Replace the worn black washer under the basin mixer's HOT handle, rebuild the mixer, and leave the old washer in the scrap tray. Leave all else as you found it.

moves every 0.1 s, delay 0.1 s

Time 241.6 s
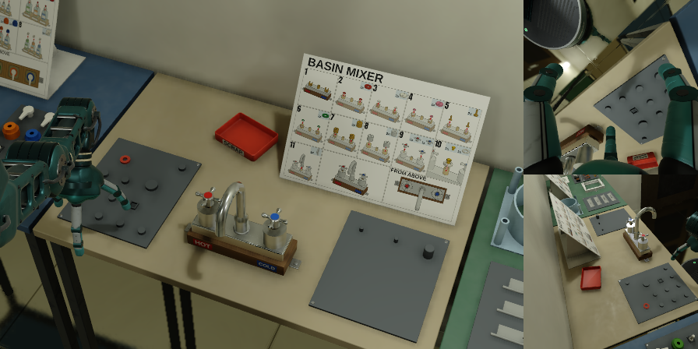C546 R409814523500600500505500600148t500416653i573542653m427542653e408731480

hold
R500497500e500497500
R500491500e500491500
R500485500e500484500
R500483499e500482500
R500487499e500487500
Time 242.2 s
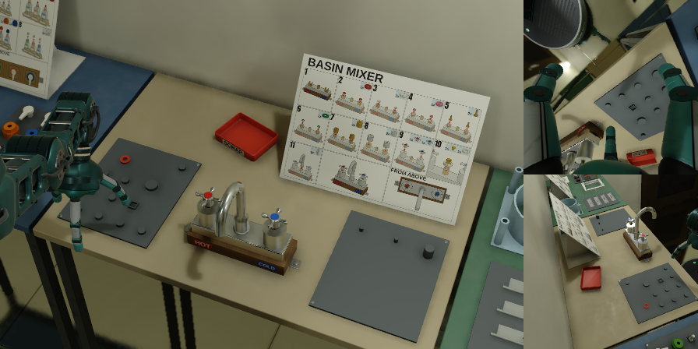C546 R409809524500600500505500600148t500416653i573542653m427542653e408727480

hold
hold
hold
hold
hold
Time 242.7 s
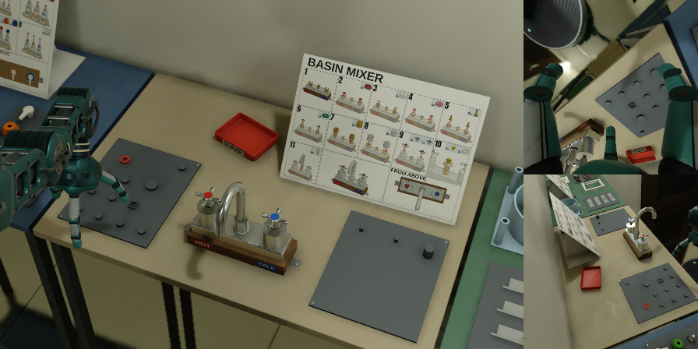C546 R409807523500600500505500600148t500416653i573542653m427542653e408724480

R506498505502506498500t500504500i496498500m504498500
R512496510504513497500t500510500i492495500m508495500
R517494512505517496500t500512500i490494500m510494500
R518494512505518496500t500510500i491495500m509495500
R518494511504518496500t500507500i491495500m509495500
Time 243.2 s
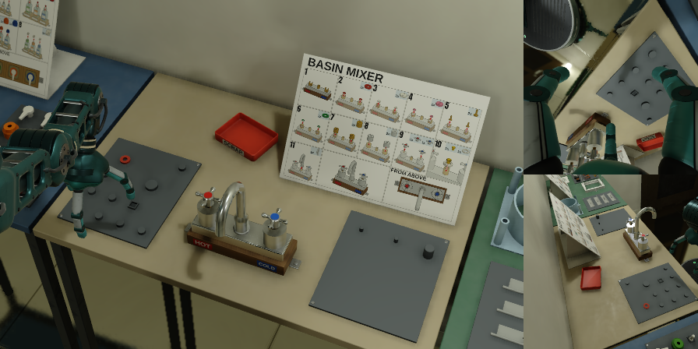C546 R415805527505600505524494597130t500427653i564537653m436537653e410724480

R518493511504518497500t500505500i491495500m509495500
R518493510504519497500t500505500i491495500m509495500
R518493509504519497500t500506500i491495500m509495500
R518493508503519497500t500507500i490494500m510494500
R518494506503519497500t500508500i490494500m510494500
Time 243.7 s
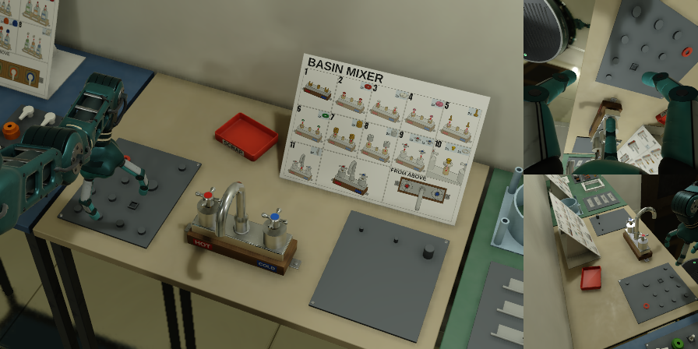C546 R424802533514599508554486583104t500436653i551529653m449529653e415723480

R518493506503519498500t500508500i490494500m510494500
R517494504503519498500t500508500i490494500m510494500
R517493505503519499500t500508500i490494500m510494500
R516494503503519499500t500508500i489494500m511494500
R516493503503519499500t500510500i489494500m511494500
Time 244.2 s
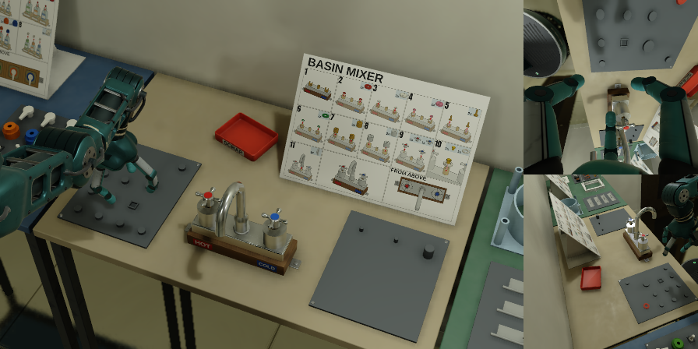C546 R434798535520598507579480558073t500448653i536521653m464521653e421723479

R516494501502519500500t500512500i490494500m510494500
R515494501502519500500t500512500i495497500m505497500
R515494501502519500500t500513500i496498500m504498500
R514495499502519501500t500503499i497498499m503498499
R514494499502519502500t500509497i486492495m514492495
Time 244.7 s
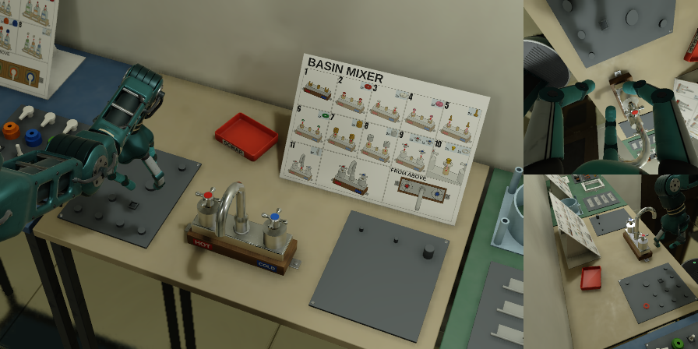C546 R442795536522597503594478526045t500466653i525515653m475515653e425725477

R512494498502519502500t500503500i500500499m500500499
R512494498502519502500t500504501i502501501m498501501
R511494497502519503500t500500501i505503502m495503502
R510493497502519503500t500502500i503502501m497502501
R509494497502518504500
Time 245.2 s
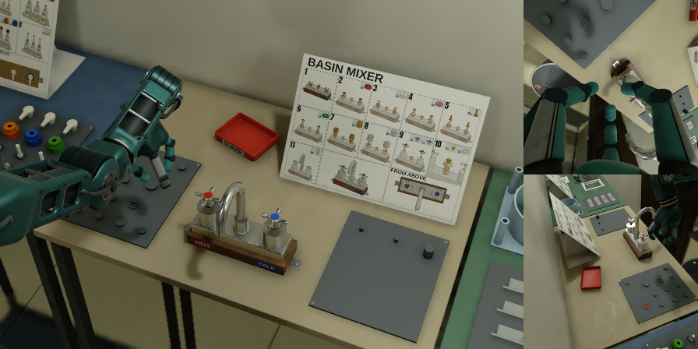C546 R448792535518598500598482491038t500470652i523513652m477513652e430728473

R509494496502518504500
R508493496502519505500
R507492495502519505500
R506492494502518506500
R505492494502518506500
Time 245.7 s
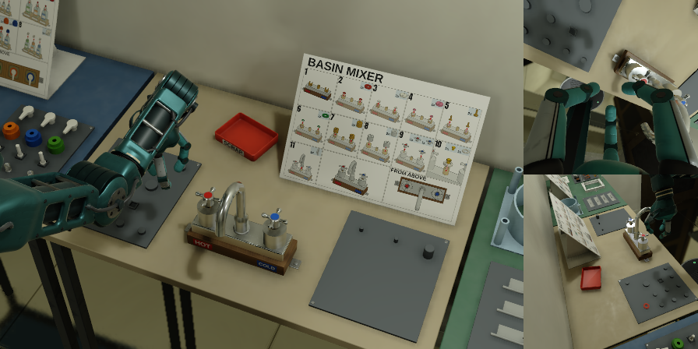C546 R452788533509600498590491458039t500472652i524514652m476514652e433732468

R503493495502516506500
R503493496502513506500
R501496498501507504500
hold
hold
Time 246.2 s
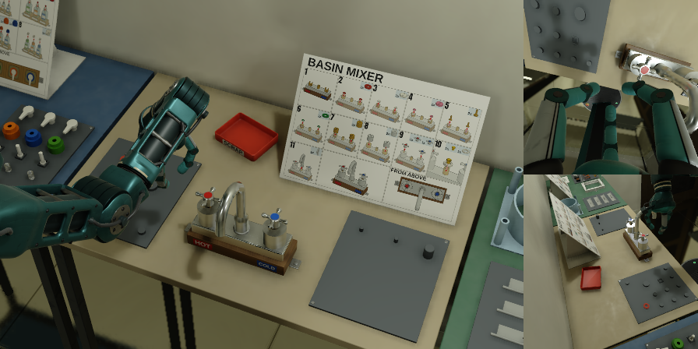C546 R453785530500600500579500439039t500472652i524514652m476514652e435736463

R500500500
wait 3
R499500500 B500500498
R498500500 B501500497
R497500499 B502500495
R497500499 B503500493
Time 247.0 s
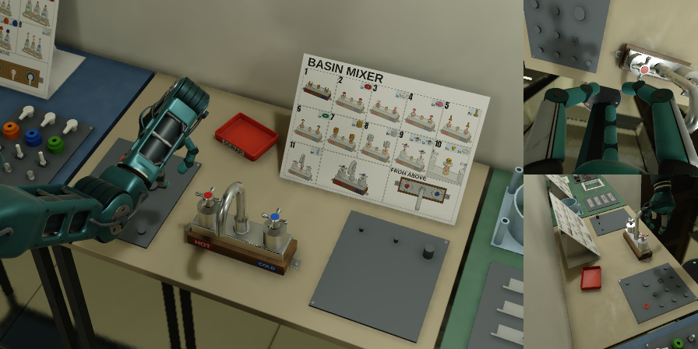C546 R453785530500600500579500439039t500472652i524514652m476514652e435736463

R496500499500499500500 B503500490
R494500498 B503500489
R492500498500498500500 B503500488
R490500499500498500500 B504500487
R488500500500498500500 B505500485
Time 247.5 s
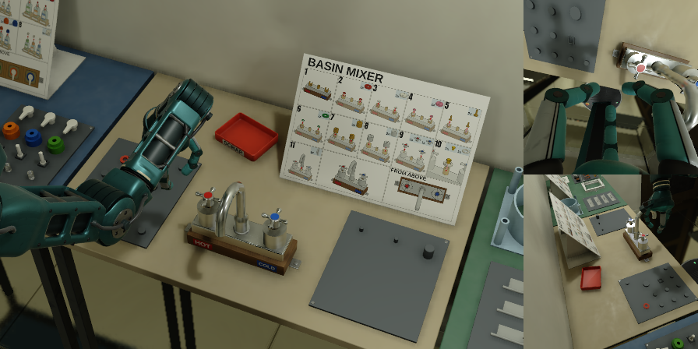C546 R456785529500600500578500438039t500472652i524514652m476514652e436737462

R487500500500498500500 B506500483
R486501499500497500500 B506500482
R485501499500497500500 B506500481
R483500499500497500500 B506500480
R482499499500496500500 B507500479
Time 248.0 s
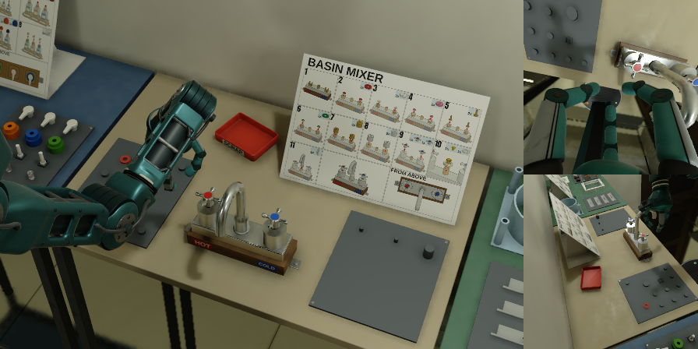C546 R457785529500600500577500436039t500472652i524514652m476514652e437740462

R481500500500496500500 B507500478
R480500501500496500500 B507500477
R480500500499496500500 B507500476
R478500500499496500500 B508500476
R478500500500496500500 B508500476
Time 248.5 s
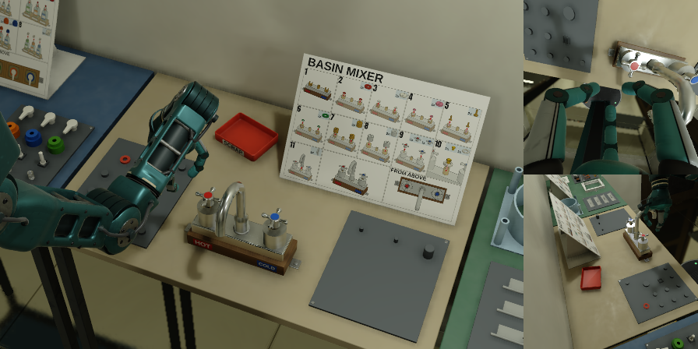C546 R459785528500600500577500436039t500472652i524514652m476514652e438743462

R477500500500495501500 B508500475
R477500500500495501500 B508500474
R476500501500495500500 B508500474
R476501501500495500500 B508500475
R476500501500495500500 B508500475
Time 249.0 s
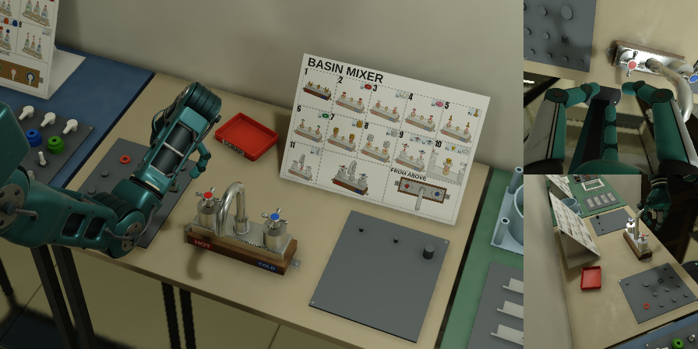C546 R460785527500600500576500435039t500472652i524514652m476514652e439746463

R476499501500495500500 B508500475
R476500501500496501500 B508500476
R476500501500496501500 B508500476
R477500502500495500500 B508500477
R478500502500495500500 B507500478
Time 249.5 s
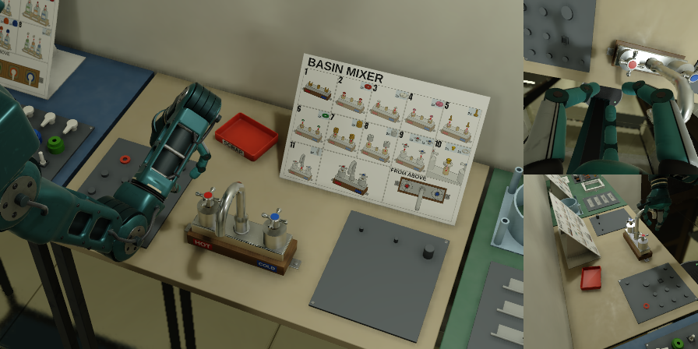C546 R460785527500600500576500435039t500472652i524514652m476514652e440748463

R478500502500496500500 B507500479
R478500501500496500500 B507500479
R479500501500496500500 B506500480
R481500501500496501500 B506500482
R482500501500496501500 B505500484
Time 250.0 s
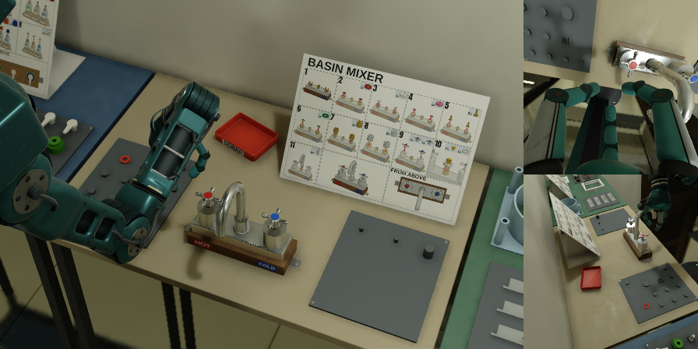C546 R459785528501600500576500435039t500472652i524514652m476514652e440750463

R483500502500496500500 B505500485
R484500502500497500500 B504500486
R485500501500497500500 B504500487
R487500501500497500500 B504500489
R488500501 B503500491
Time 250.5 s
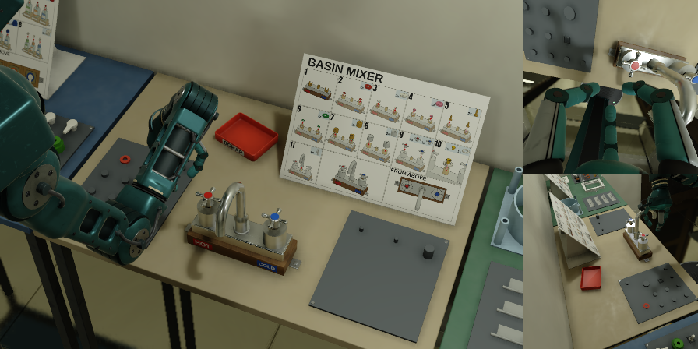C546 R458785528500600500577500436039t500472652i524514652m476514652e441751463

R490500502500498500500 B503500493
R492500502500498500500 B502500494
R493500502500498500500 B501500496
R495500501
R495499501500499500500
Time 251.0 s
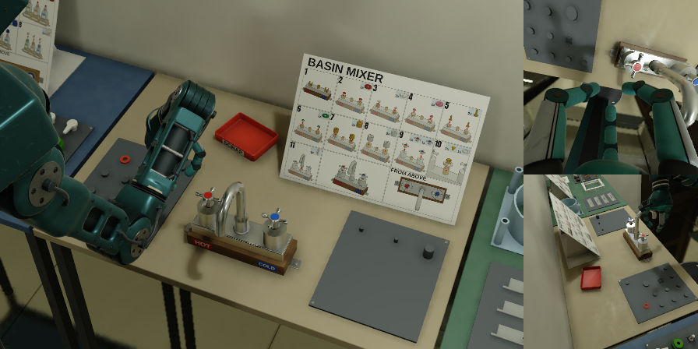C546 R457785529500600500577500437039t500472652i524514652m476514652e441752464

R496499501
R497500501
hold
hold
hold
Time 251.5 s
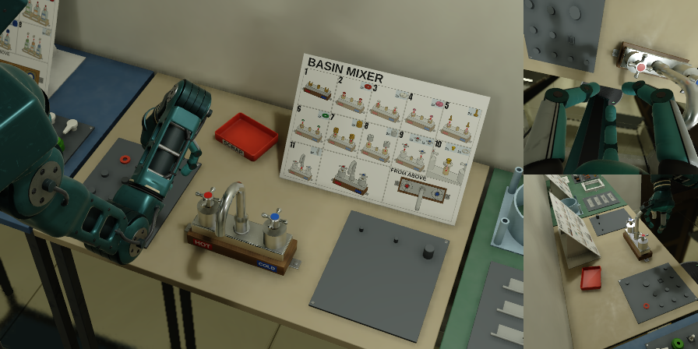C546 R455785529500600500578500437039t500472652i524514652m476514652e440752464

R509502503500506500500
R518505506500512500500
R524508508500516500500
R526511509500517500500
R525515508500518500500
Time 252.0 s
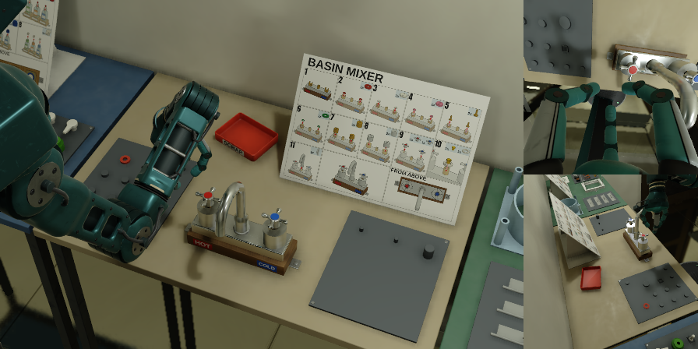C546 R461787531500600500568500427039t500472652i524514652m476514652e442751465

R522519507501518500500
R516522505501518499500
R510524503501517499500
R504523502501510500500
R501521500500504500500
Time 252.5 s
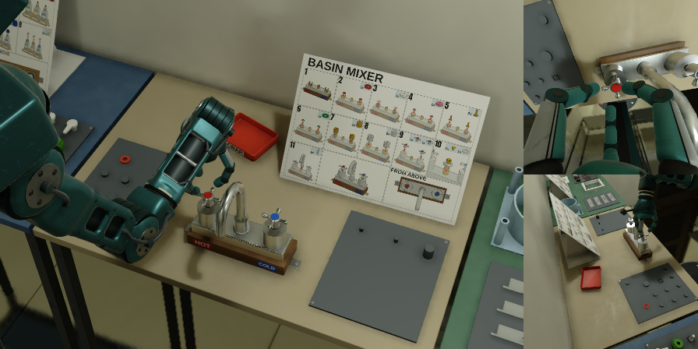C546 R471797535500600500541500409039t500472652i524514652m476514652e444751464

R500518500
R500516500
R500510500
hold
hold
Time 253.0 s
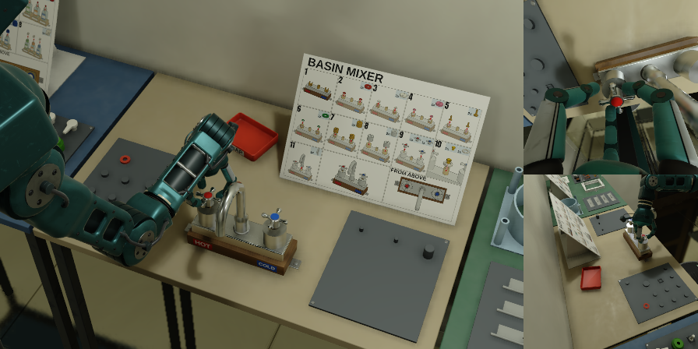C546 R472806535500600499538500407039t500472652i524514652m476514652e443752463

hold
Rt500505500i495497500m505497500
Rt500511500i491495500m509495500
Rt500511500i490494500m510494500
Rt500502499i496498498m504498498
Rt500507496i487492493m513492493
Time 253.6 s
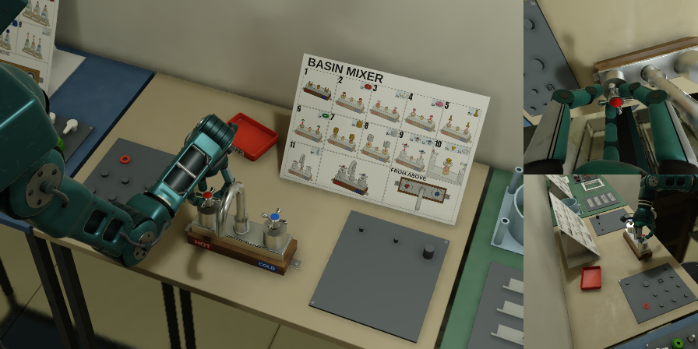C546 R472806535500600500538500408025t500481652i519511653m481511653e443752463

Rt500516490i476486483m524486483
Rt500523487i468482477m531482477
Rt500516490
Rt500512493
Ri469482477
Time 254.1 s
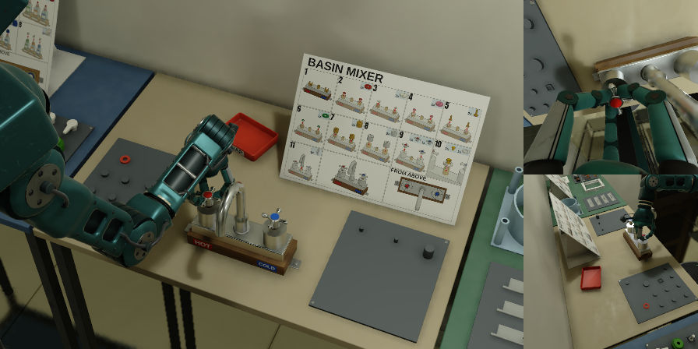C546 R472806535500600500538500408015t500491647i517510651m483510651e443752463

R500497501
R500495500m531483478
R500493500
R500490500i469483477
R500492498t500511493i469483477
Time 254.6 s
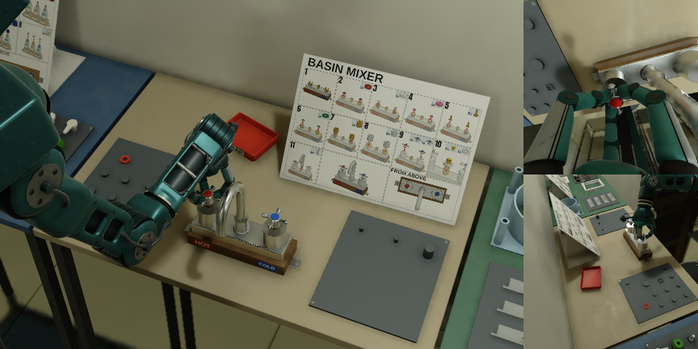C546 R472805535500600500538500408015t500491647i517510651m483510651e443752463

R500493499i469483477m531483477
R500495500i469483477m531483477
Ri469483477m531483477
hold
Ri468483477m531484477
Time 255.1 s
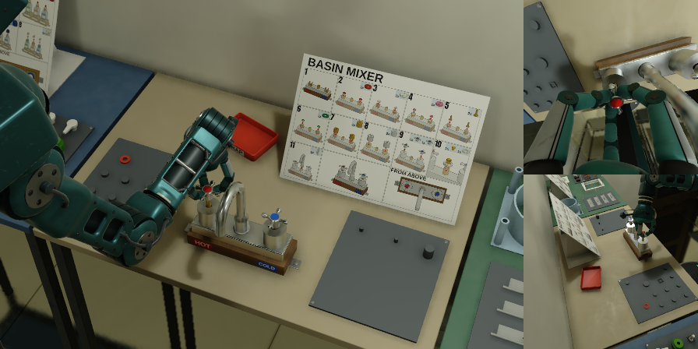C546 R472802535500600500538500408015t500491646i517510651m483510651e443752463

Ri468483477m531484478
R500497499t500508495i472486481m528486481
R500493500t500506497i474487484m525487484
R500491500t500504498i476488485m524489486
R500493500t500503499i477489487m523489487
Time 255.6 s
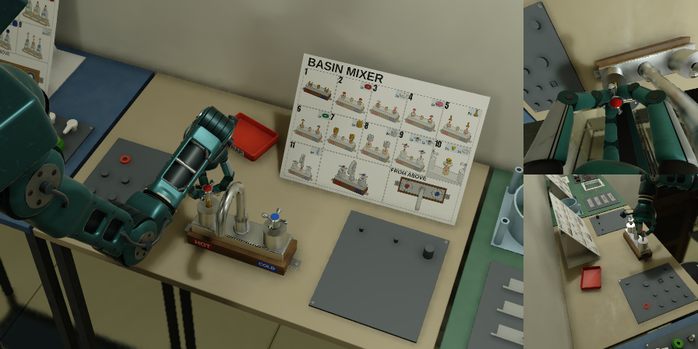C546 R472801534500600500538500408015t500491647i517510651m483510651e443752463

R498495502i478490487m522490487
R493496505t500503498i479490488m521491488
R485500509t500503498i479491488m521491488
R476508514i479491489m520491489
R470517519t500502499i480491489m520491489
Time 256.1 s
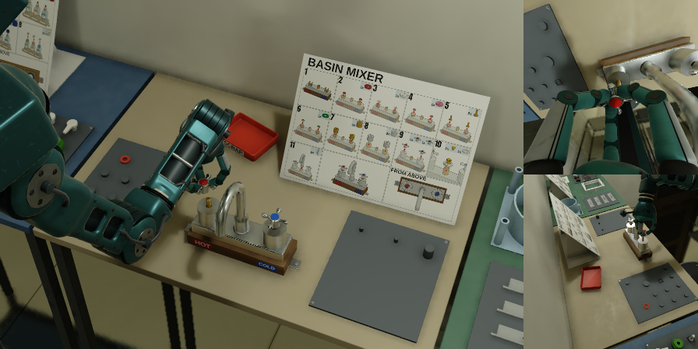C546 R469798537500600500538500408016t500490647i517510651m483510651e442751464

R466524522i480491489m520492489
R466529522i480491489m520492489
R468533520i480491489m520492489
R472536518i480492489m520492489
R476538515i480492489m520492489
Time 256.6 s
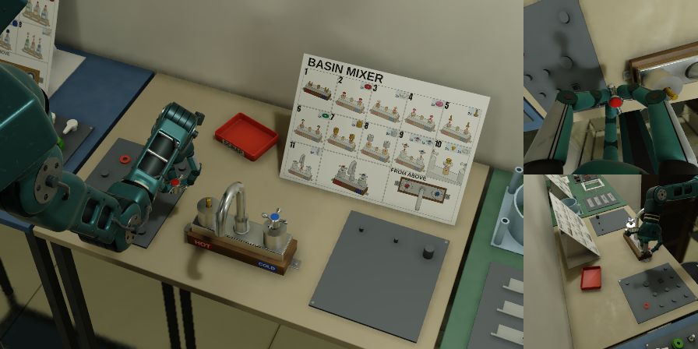C546 R452811547500600499538499408016t500489647i517510651m483510651e436750469

R483536511i480492489m520492489
R490530507i480492489m520492489
R496523503i480492489m520492489
R499516501i480492489m520492489
R501511500i480492489m520492489
